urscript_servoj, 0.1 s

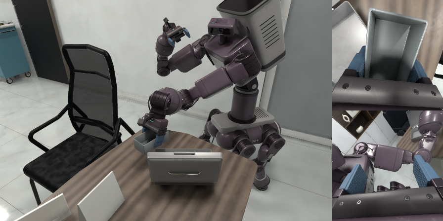R joints 75 39 7 142 -75 73 29, 467 -76 412, -9 98 -17, 91 1 -41, 94. L joints 93 0 66 97 134 101 -25, 766 430 128, 31 17 -94, 50 -87 1, 70. Torso joints 103. Camera 892 1187 713, -21 -84 -50, -96 27 -3
servoj([1.3151, 0.6790, 0.1294, 2.4734, -1.3133, 1.2787, 0.5146]) # right
rq_move(0) # right
servoj([1.6221, 0.0027, 1.1584, 1.6921, 2.3377, 1.7608, -0.4380]) # left
rq_move(66) # left
set_torso([0.103])

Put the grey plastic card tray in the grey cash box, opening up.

servoj([1.3096, 0.6781, 0.1296, 2.4732, -1.3133, 1.2791, 0.5115]) # right
servoj([1.6661, 0.0219, 1.2584, 1.7622, 2.3212, 1.7993, -0.7232]) # left
rq_move(92) # left
